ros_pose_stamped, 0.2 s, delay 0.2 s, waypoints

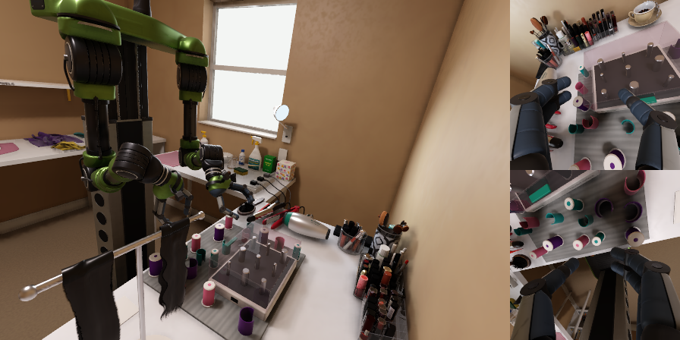R 369 -195 192, 9 23 -97, -32 -91 -25, 46, tips 0 -32 146, 12 31 147, -12 31 147. L 521 -32 201, 84 8 -53, -19 -88 -43, 69, tips 0 43 146, 12 -42 147, -12 -42 147. Base. Camera 811 -703 593, -34 88 -32, 91 40 12
right_pose: {position: {x: 0.3694, y: -0.1951, z: 0.1923}, orientation: {x: -0.978, y: 0.167, z: -0.025, w: 0.123}}
right_gripper: {position: 0.0456}
right_thumb: {thumb_x: 0.0000, thumb_y: -0.0320, thumb_z: 0.1455}
right_index: {index_x: 0.0115, index_y: 0.0307, index_z: 0.1470}
right_middle: {middle_x: -0.0115, middle_y: 0.0307, middle_z: 0.1470}
left_pose: {position: {x: 0.5207, y: -0.0320, z: 0.2011}, orientation: {x: -0.854, y: 0.191, z: -0.461, w: 0.148}}
left_gripper: {position: 0.0685}
left_thumb: {thumb_x: 0.0000, thumb_y: 0.0433, thumb_z: 0.1458}
left_index: {index_x: 0.0115, index_y: -0.0423, index_z: 0.1467}
left_middle: {middle_x: -0.0115, middle_y: -0.0423, middle_z: 0.1467}
base: {forward: 0.0000, left: 0.0000, turn_left: 0.000}

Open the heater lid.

right_pose: {position: {x: 0.3495, y: -0.2534, z: 0.1109}, orientation: {x: -0.977, y: 0.212, z: -0.003, w: 0.011}}
right_gripper: {position: 0.0464}
right_thumb: {thumb_x: 0.0000, thumb_y: -0.0323, thumb_z: 0.1454}
right_index: {index_x: 0.0115, index_y: 0.0304, index_z: 0.1469}
right_middle: {middle_x: -0.0115, middle_y: 0.0304, middle_z: 0.1469}
left_pose: {position: {x: 0.4786, y: -0.0543, z: 0.1470}, orientation: {x: -0.881, y: 0.051, z: -0.461, w: 0.095}}
left_gripper: {position: 0.0703}
left_thumb: {thumb_x: 0.0000, thumb_y: 0.0445, thumb_z: 0.1458}
left_index: {index_x: 0.0115, index_y: -0.0424, index_z: 0.1469}
left_middle: {middle_x: -0.0115, middle_y: -0.0424, middle_z: 0.1469}
base: {forward: 0.0003, left: -0.0004, turn_left: 0.000}
